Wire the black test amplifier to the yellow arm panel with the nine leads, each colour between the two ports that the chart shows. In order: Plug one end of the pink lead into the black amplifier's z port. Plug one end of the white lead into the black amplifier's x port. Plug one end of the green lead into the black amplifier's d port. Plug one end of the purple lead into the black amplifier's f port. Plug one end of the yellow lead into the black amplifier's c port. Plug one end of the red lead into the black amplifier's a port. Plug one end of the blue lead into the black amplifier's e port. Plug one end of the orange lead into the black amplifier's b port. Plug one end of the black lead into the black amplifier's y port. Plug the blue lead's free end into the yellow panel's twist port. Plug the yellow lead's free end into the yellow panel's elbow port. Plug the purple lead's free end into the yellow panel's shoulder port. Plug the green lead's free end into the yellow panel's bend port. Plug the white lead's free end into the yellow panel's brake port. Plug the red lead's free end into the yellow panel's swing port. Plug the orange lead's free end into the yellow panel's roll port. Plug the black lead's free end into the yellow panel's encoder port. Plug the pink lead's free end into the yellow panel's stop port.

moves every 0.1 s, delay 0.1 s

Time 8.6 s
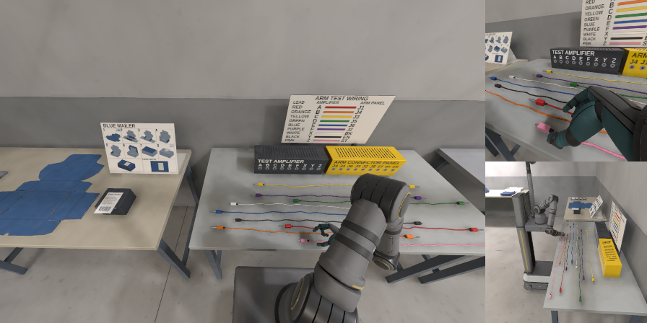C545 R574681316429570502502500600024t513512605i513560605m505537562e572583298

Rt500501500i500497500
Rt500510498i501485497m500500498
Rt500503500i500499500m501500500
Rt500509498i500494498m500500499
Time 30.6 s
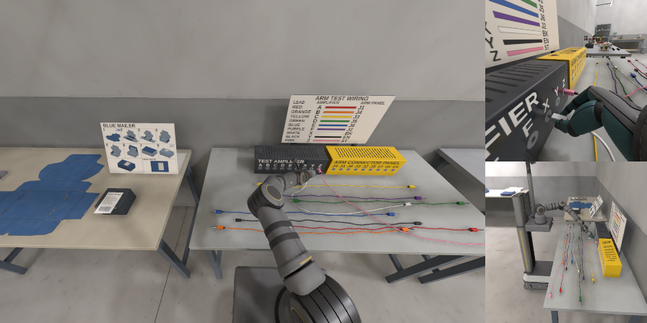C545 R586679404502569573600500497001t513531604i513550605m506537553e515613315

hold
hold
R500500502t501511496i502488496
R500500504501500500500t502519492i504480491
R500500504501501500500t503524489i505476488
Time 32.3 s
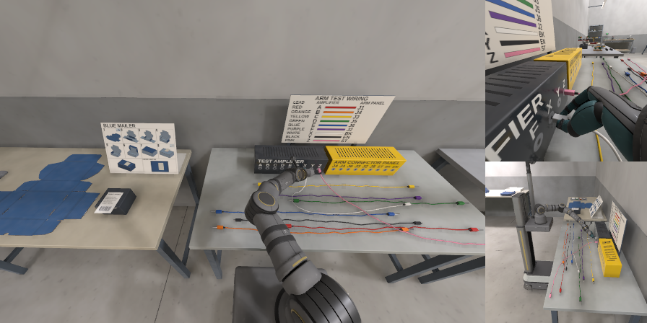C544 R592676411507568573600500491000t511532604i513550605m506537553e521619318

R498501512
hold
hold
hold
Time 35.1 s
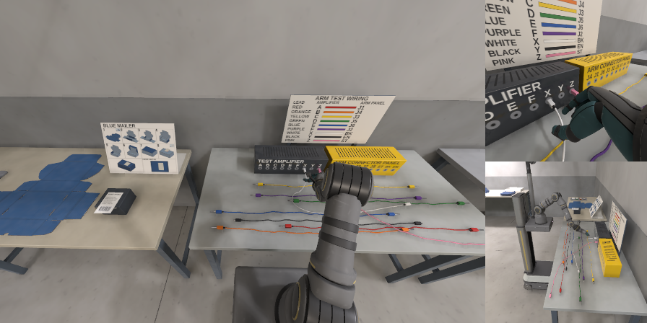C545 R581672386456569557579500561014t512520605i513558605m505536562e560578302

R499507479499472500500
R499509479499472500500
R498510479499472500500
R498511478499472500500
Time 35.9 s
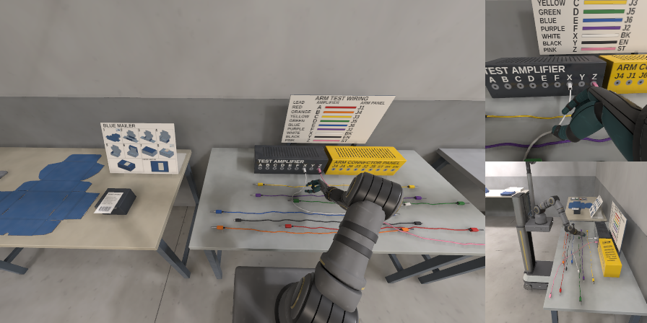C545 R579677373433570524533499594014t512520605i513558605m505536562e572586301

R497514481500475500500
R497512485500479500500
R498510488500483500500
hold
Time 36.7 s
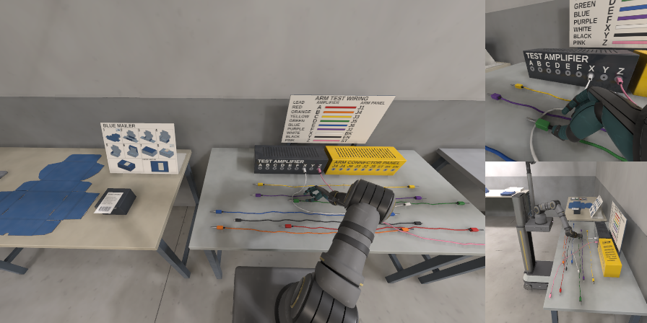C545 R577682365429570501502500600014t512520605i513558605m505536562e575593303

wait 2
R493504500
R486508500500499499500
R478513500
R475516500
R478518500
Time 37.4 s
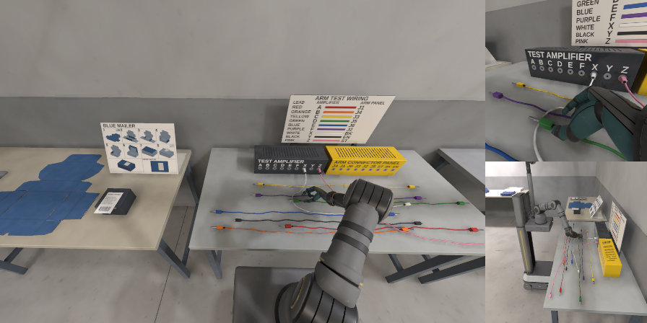C545 R575684365429571501501500600014t512520605i513558605m505536562e574593303

R483517501
R490513500
hold
hold
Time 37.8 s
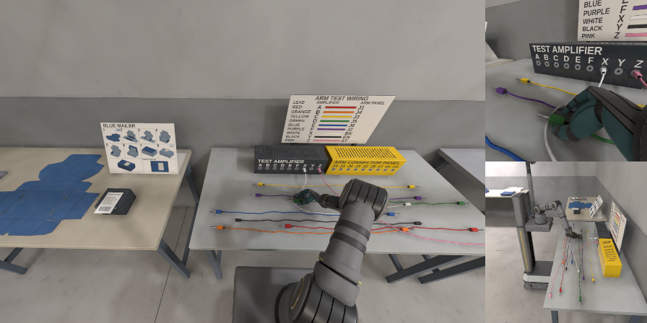C545 R569690365429571501501500600014t512520605i513558605m505536562e573595305

hold
hold
Rt500505500i500496500
hold
Rt500505500i500496500
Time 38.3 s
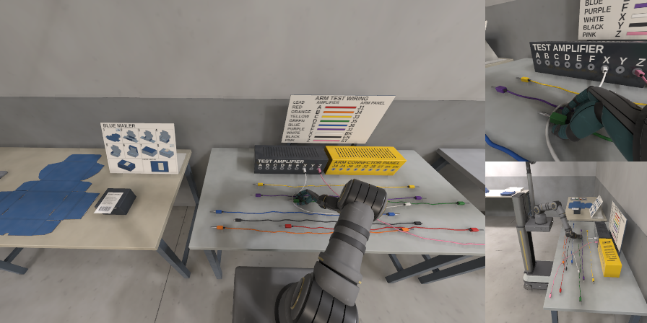C545 R568690365429571501501500600012t513522605i513556605m505536562e573595305

Rt500505500i500496500
Rt499505500i500496500
Rt499505500i500496500
Rt500505500i501495500
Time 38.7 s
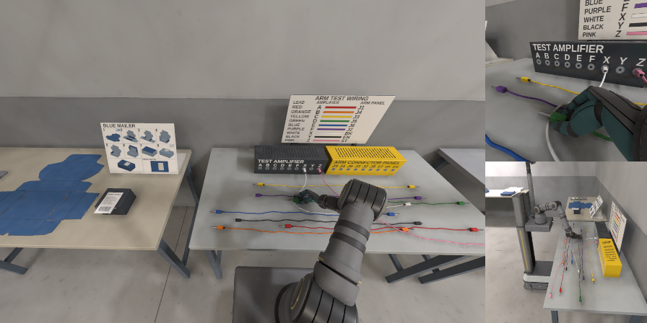C545 R568690365429571501501500600004t513528605i513552605m505536562e573595305

Rt500504499i501497499
Rt500508497i501493497m500500498
Rt500507497m500500497
Rt500504498i500496499
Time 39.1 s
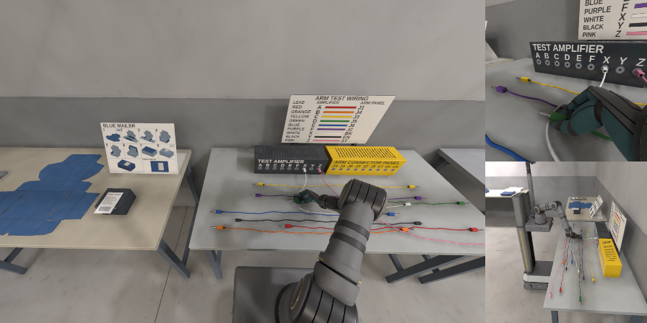C545 R568690365429571501501500600003t513529605i513551605m505536561e573595305

Rm500500497
Rm500500497
hold
hold
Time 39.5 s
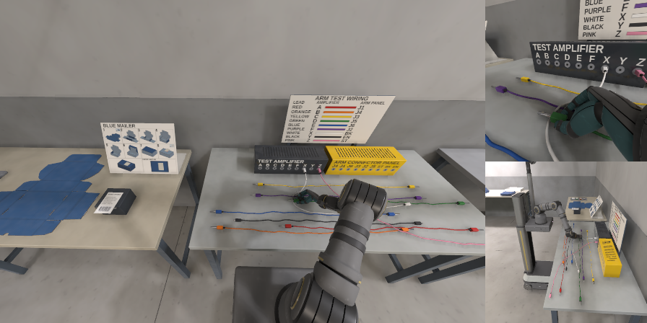C545 R568690365429571501501500600003t513528604i513551605m505537557e573595305

hold
R497489505500501500500t501508498i501493498m500500499
R494477511500502500500t501510497i502491497m500500498
R490465518500507499500i502490497m500500497
R488461522500512499500
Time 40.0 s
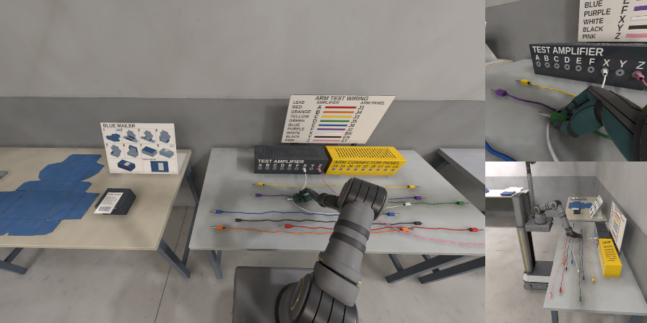C545 R570685371430571502503500600002t513529604i514551605m505537556e574592308

R488468521500519499500
R489478518500523499500m500501498
R491488514500526499500
R491493512500527499500
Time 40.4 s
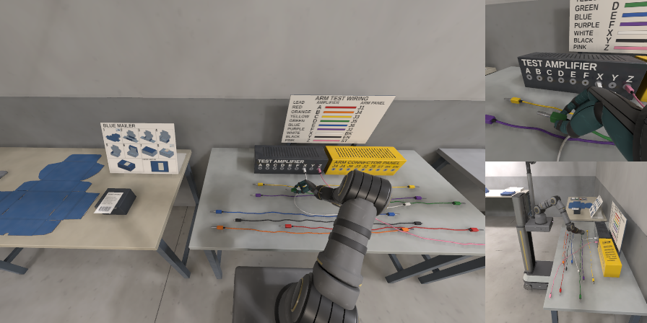C545 R564677374432572517523499597003t513529604i514551605m505537553e567582302

R492495510499528499500
R492496510499528498500
R492497510498528498500
R491498510498528498500t502511497i501489496
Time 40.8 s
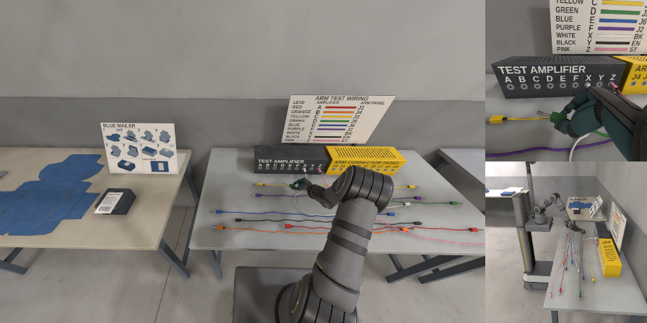C545 R562676378441573535550499587003t513529604i514551605m505538553e562577301

R491498510499528499500t502513496i502487495
R491497510499529499500t502515495i502485494e456492508
R491497511499529499500t502518493i503483493
R491496512499529499500t503520492i503481492
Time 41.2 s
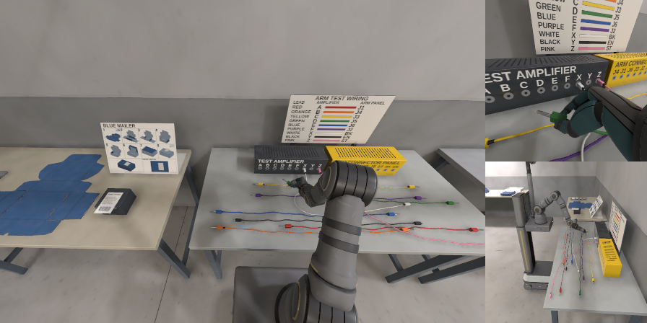C545 R560675381453574549572500569002t513529604i513550605m505538553e551575303

R491496512499529499500t503522491i504479491
R491496512499529499500
R492496512499529499500t503521491
R492496512499528498500
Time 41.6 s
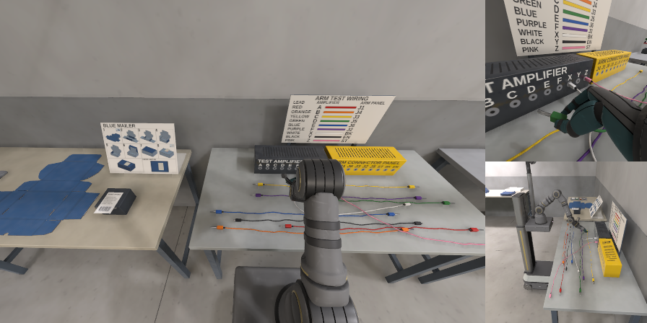C545 R558675385470575559589500545002t513530604i513550605m505538553e535575304

R492496512499527499500
R492496512499524499500
R491495513500522499500e436529495
R490495514501521499500e454526497
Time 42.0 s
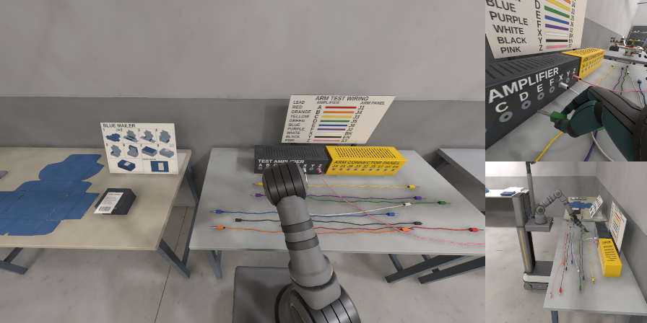C545 R557674387485577562597500523002t514530604i513551605m505538553e521579305

R490496514501520499500e479518502
R492504515500518500500e500515509
R495515516499515501500t502516494i503482493
R498519518498511501500t501510497i502489496
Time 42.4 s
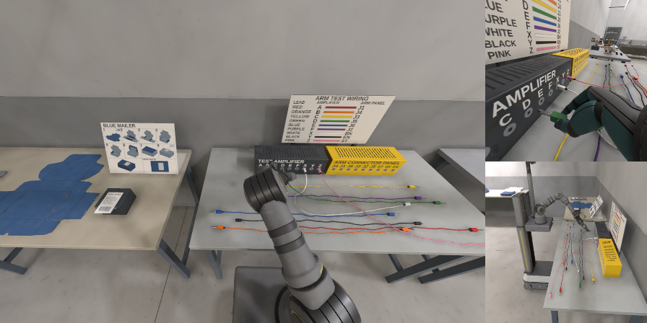C545 R554674393499576565600499502002t514530604i513551605m505538553e513586306

R499517520t501508498i502490497
R500511516
R501506511t501510497
hold
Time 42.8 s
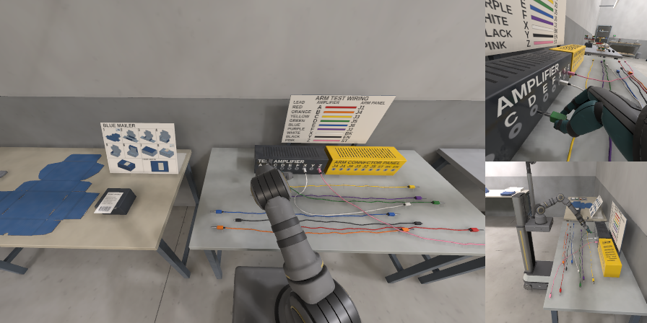C545 R554679398502577564600500497003t513529605i514551605m505538553e516591310

R501500502
hold
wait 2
R501499500500502500500
R500500501499503500500
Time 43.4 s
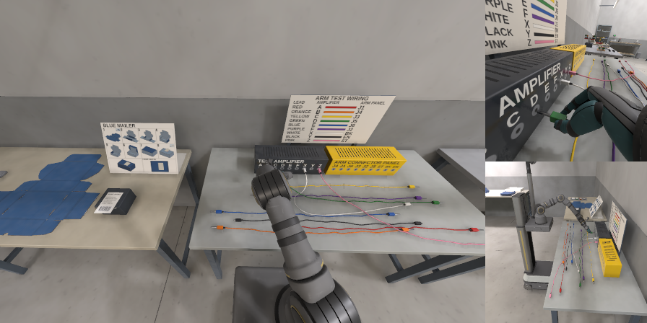C545 R554679398502577564600500496003t513529605i514551605m505538553e516592310

R500500503499504500500
R500500505
R501500506
R501499507
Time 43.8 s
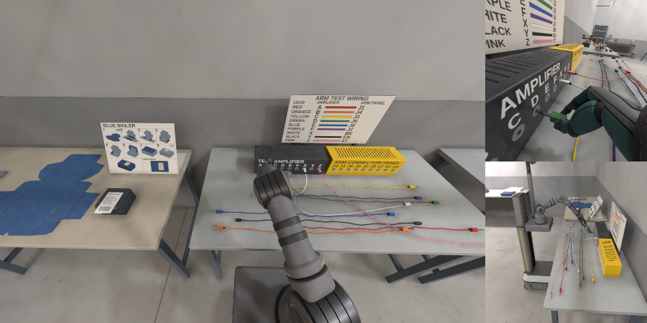C545 R554679399505577563600500493003t513529605i514551605m505538553e518593311

hold
hold
hold
hold
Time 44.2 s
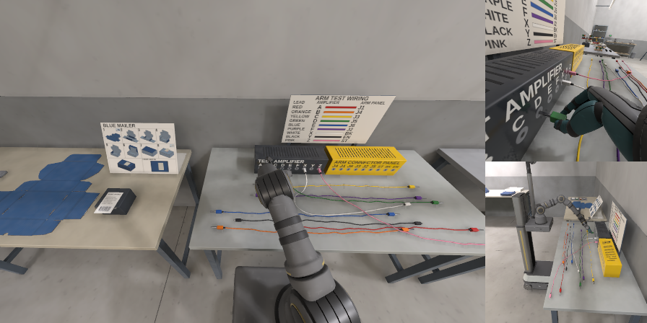C545 R554679400505578563600500493003t513529605i514551605m505538553e519593312

hold
R500500505501500500500t502511496i501489496
R500500510502501500500
R499500514502502500500
R498500514501503500500
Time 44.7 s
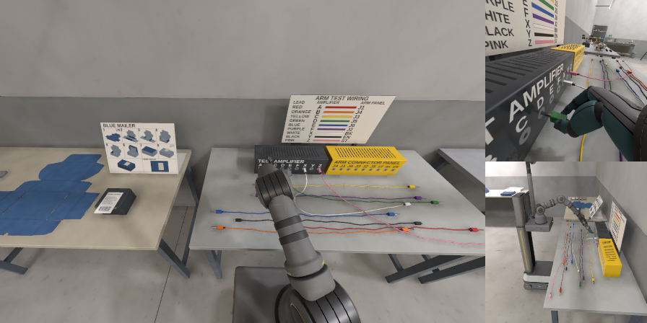C545 R554679402505577564600500492002t513529604i513551605m505538553e519595312

R498500515t503512496i502487495
R499500515500502500500t503515495i503484494
R499500516t504517494i503481492
R500500515t504519493i504479491
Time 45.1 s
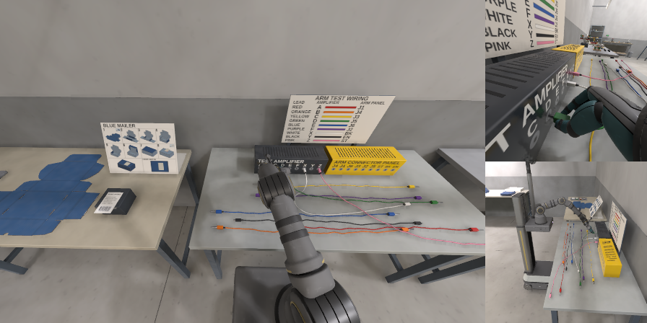C545 R554679406507577564599499490000t513532604i513550605m505538553e521598314

R500500512t504520491i504478489
Rt505521490i505477488
hold
Ri504477488
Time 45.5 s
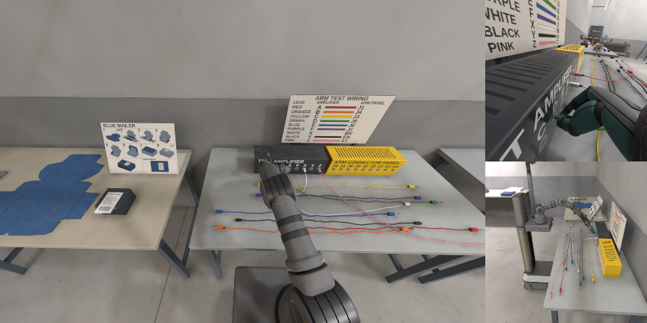C545 R554679409507577564599499489000t512534603i513549604m505538553e522601315

hold
hold
R499500501t503511496i502487495
R499500500t500501500i500499500
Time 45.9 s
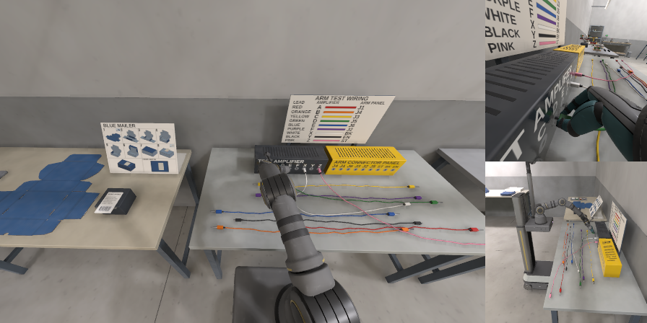C544 R561677413507577564600499491000t512533603i513549605m505538553e531598319

R499500498t500500499i500501500
R499501496t500500499
Rt501499499i500500499
R500500497i500500499
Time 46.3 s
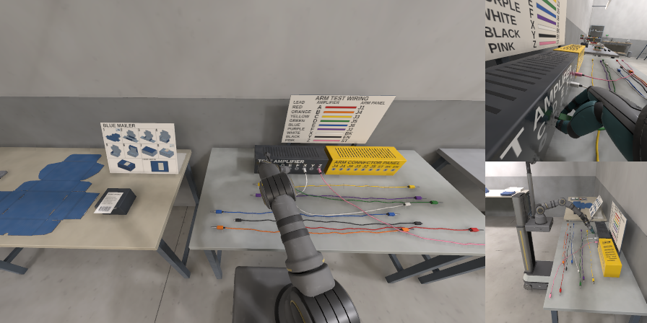C545 R553679408507577564599499490003t512530603i513554605m505538553e522600315

Rt500497500i500501499
Rt500497500
Rt500498500
hold
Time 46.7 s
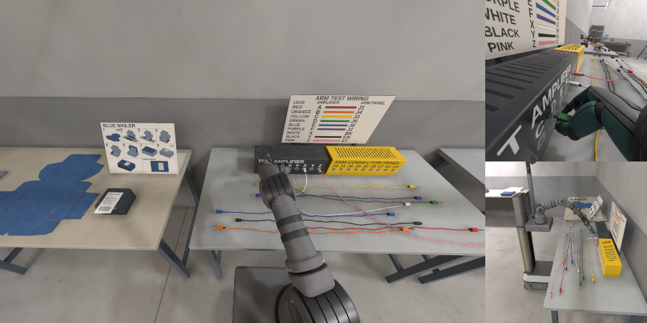C545 R553679407507577564599499490007t512528603i513555605m505538553e522599315

hold
R501500498502498500500
R502500496504497500500i501499499
R503500494505495500500i501499500
R503500493506495500500i500499500
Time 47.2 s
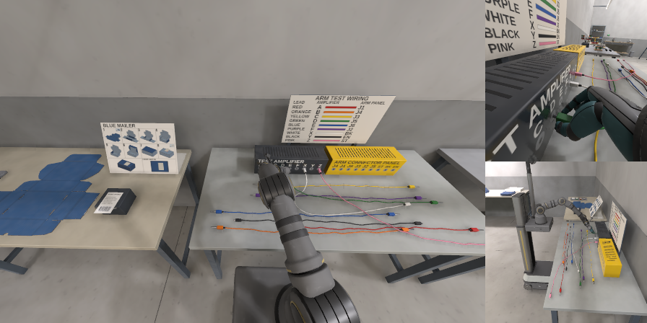C545 R554679407506575566600500492006t512528603i514555604m505538553e520598314

R504500493505495500500
R503500494505495500500t500497501i499500501m500499503e483499494
R503500495t501496501m500500505
Rm500499505
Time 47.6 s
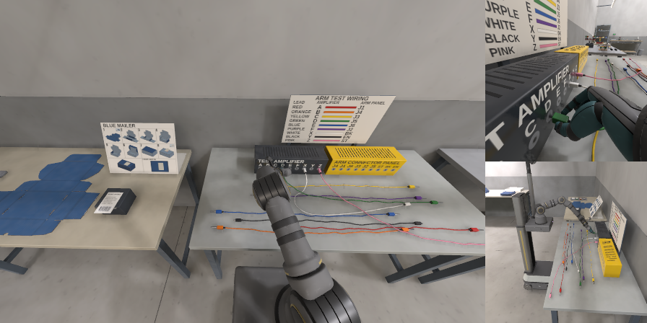C545 R554679405502571570600500497008t512526604i513555605m505537555e516597312

Rm500500504
Rt500498501i500501500m500500504
Rm500500504
Rt500502500i500497500
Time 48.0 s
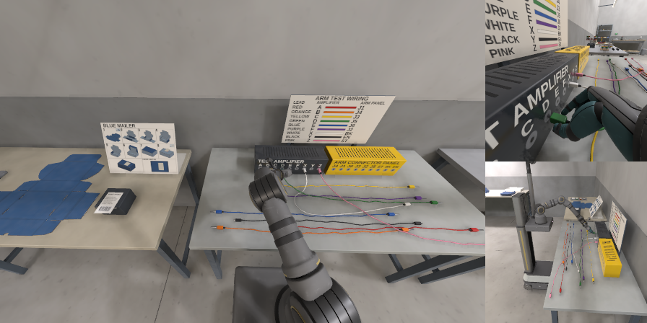C545 R555679405502571571600500498011t512523605i513556605m505536560e515597312

Rt500506500i500495500m500500502
Ri500495500
Rt500505500i501494500
Rt500499500i501494500
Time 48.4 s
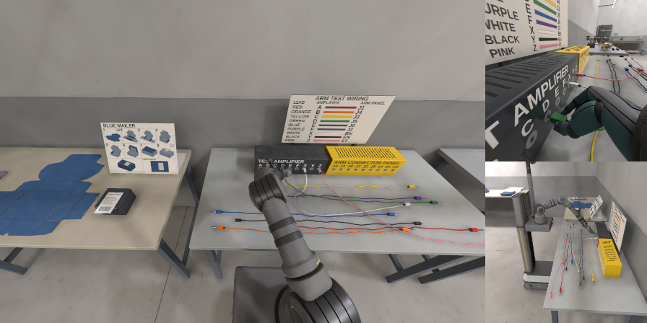C545 R554679405502571571600500498004t512527605i513551606m506536562e515597312

Rt500503499i500497499
Rt501508497i501494497m500500498
Rt501513496i501491496m500500497
Rt501511497
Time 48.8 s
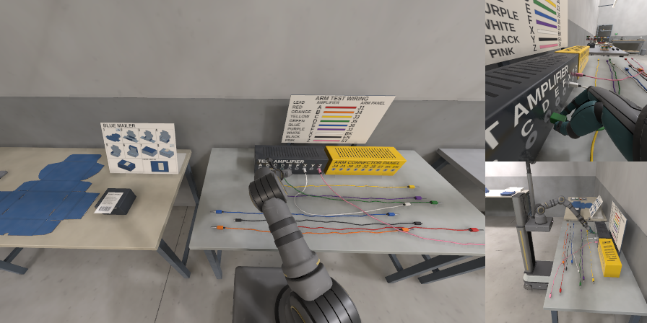C545 R554679405502571571600500498003t513528604i513550605m506537561e515598312

Rm500500497
Rm500500497
hold
Rm500500497
hold
hold
Rm500500498
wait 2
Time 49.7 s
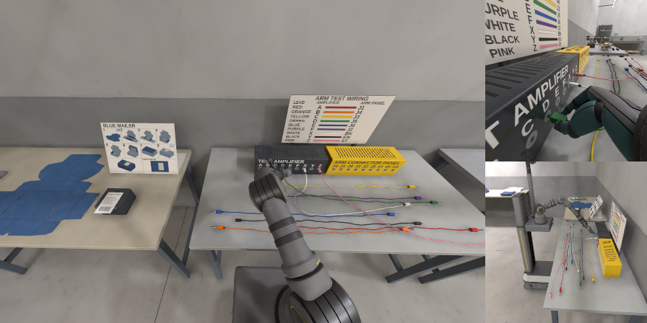C545 R554679405502571571600500498003t513528604i513550605m506537554e515597312

R500499503500501500500t502516494i503484494m500501499
R499499505t503525489i505476488
R499499508501502501500
R499500510t504525489i505475488
R499500513
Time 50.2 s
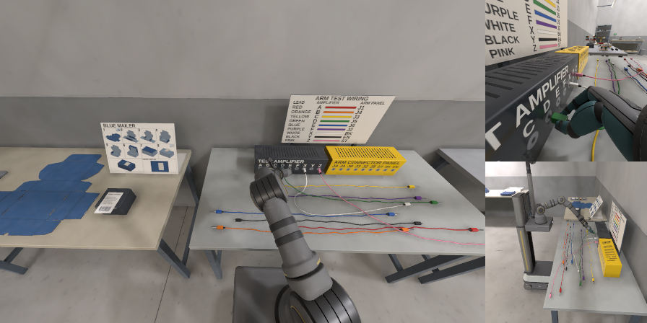C545 R554679406503571571600500496002t511529604i513550605m506538553e516598313

R499500514
R499500512500500500500
hold
hold
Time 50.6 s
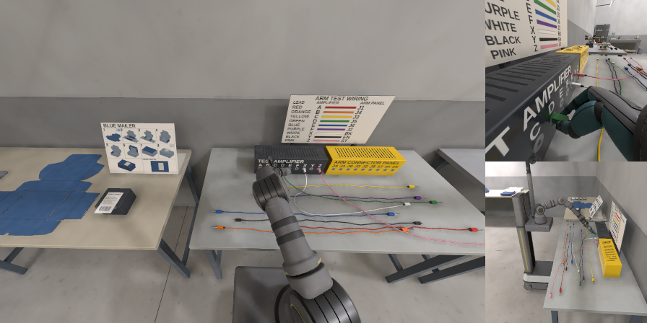C544 R562677412502571571600500497002t510530604i513550605m506538553e526597318

hold
Rt508524489m500500499
hold
Rt507519493i504480492
R500501504500498500500t502506498i501493498m500500501
R501500501500497500500t500499500i500501500m500500501
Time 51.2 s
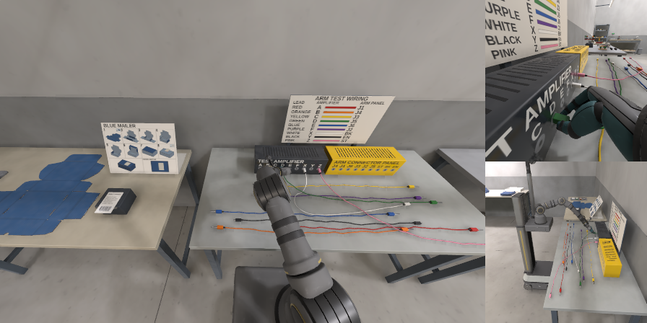C544 R561677413502571571600500497002t509530604i513550605m506538552e527597318

R502494495t500498500
R501487487500497500500t500498500i500501499
R499479478501493500500t500498500i500501500
R496477473501488500500t501494500i500505500m500500501
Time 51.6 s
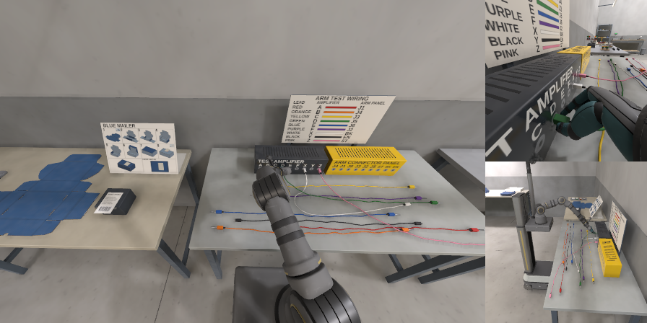C545 R554677406501571571600500498006t509527604i513552605m506538553e516596311

R494482475500486500500t503494500i500506500m500498503
R494489481500486500500t503495501i500504500m500499503e465497479
R496496485499487500500m500499506e478498486
R497501487498487500500
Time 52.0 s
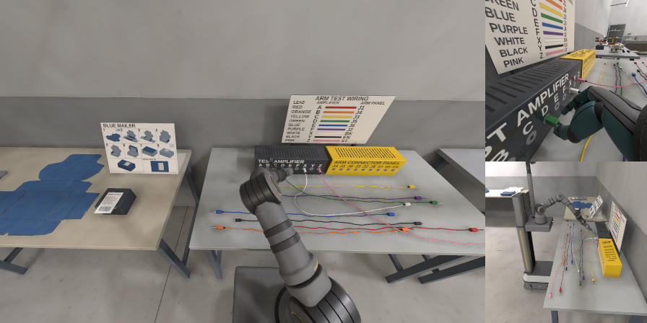C545 R552672400491570571599500512013t511521604i513558605m506536556e506592305

R496502486498484500500t501500500m499500505
R492502486499479501500t501500500m499500502
R488500486500474501500m500500502
R484498487501471501500
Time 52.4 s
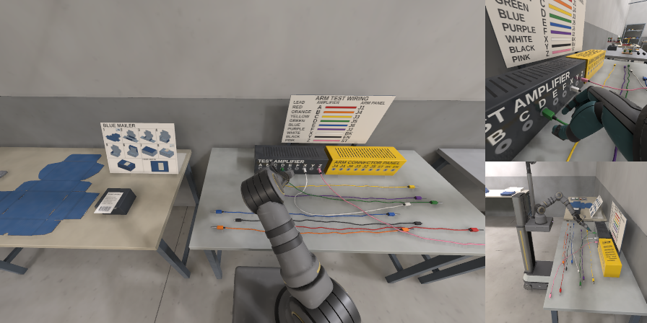C545 R551673395481572567596500527014t512521604i513558605m505536561e517583306

R483497486501470501500m500501501
R484498486501470501500
R484499485501471501500
R485501485501471501500
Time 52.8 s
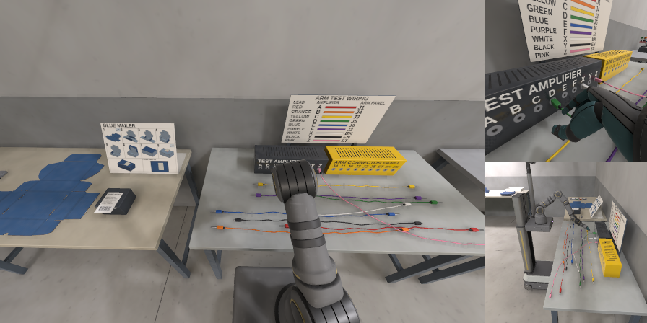C545 R546673391462571559584500554014t512521605i513558605m505537562e532576305

R486502484500471501500
R487504484500471501500e534499498
R487506484500471500500
R487508484500471500500
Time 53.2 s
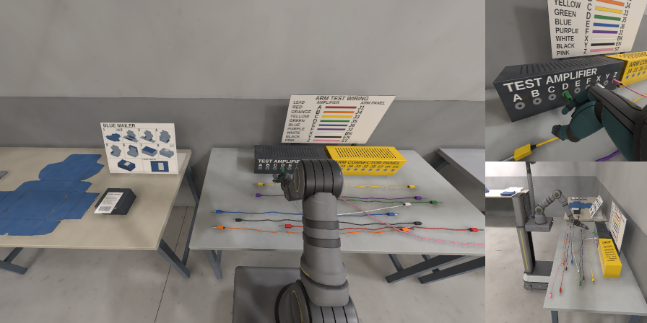C545 R541674386447571546566500575014t512521605i513558605m505537562e542575304

R487509485500471500500
R487510485500471500500
R487511485500471500500
R487512485500472500500
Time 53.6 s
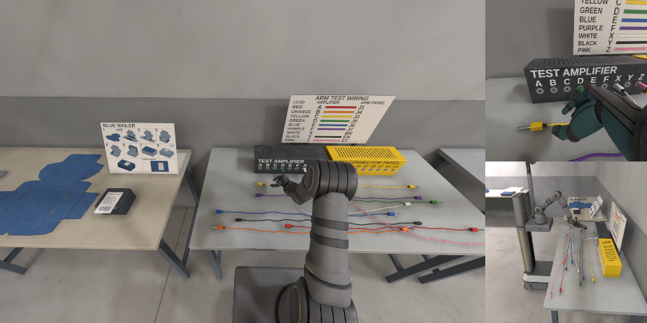C545 R536676381436571529541500591014t512521605i513558605m505537562e549577305

R487514485500473500500
R488514486500474500500
R490512488500478500500
R492510491500482500500
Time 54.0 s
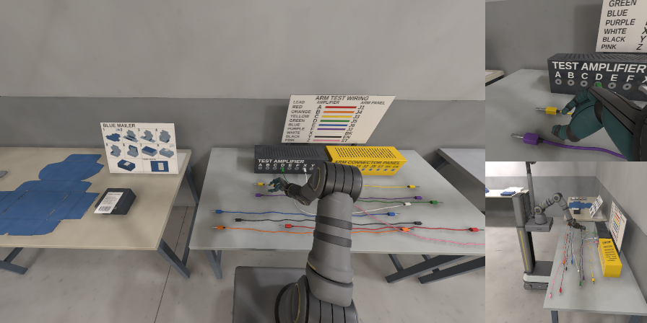C545 R532680376430571511515499599014t512521605i513558605m505537562e553582307

R495506494
hold
R499501498500497501500
hold
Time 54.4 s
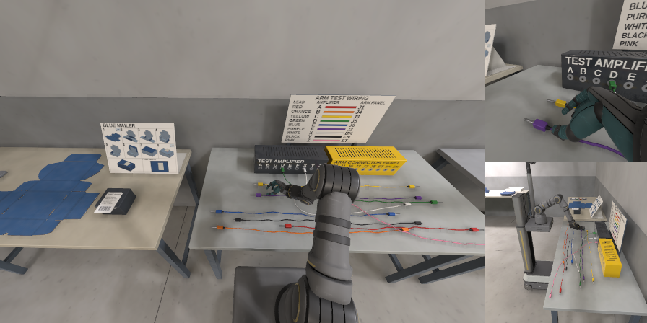C545 R530682374430571502503499600014t512521605i513558605m505537562e553584308

hold
hold
hold
R493503500
R485507500499500499500
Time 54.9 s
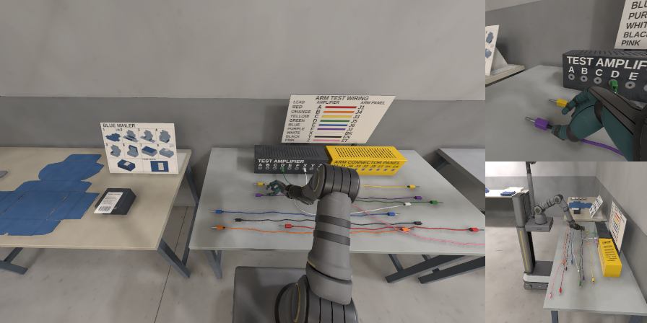C545 R530682374429570502502499600014t512521605i513558605m505537562e553584309

R476513500
R473517500
R475518500
R482517500
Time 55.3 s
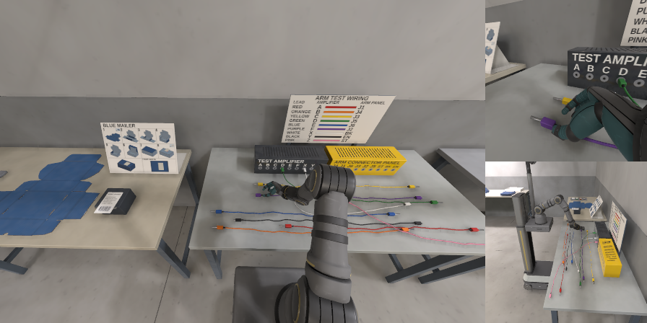C545 R524686374430571501502500600014t512521605i513558605m505537562e551586310

R489512500
hold
hold
hold
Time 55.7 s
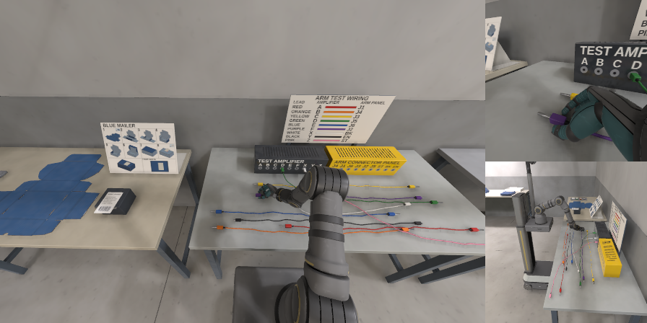C545 R520689374430571501502500600014t512521605i513558605m505537562e550589312

hold
Rt500503500i500497500
Rt500505500i500495500
Rt500505500i500495500
Rt500505500i500495500
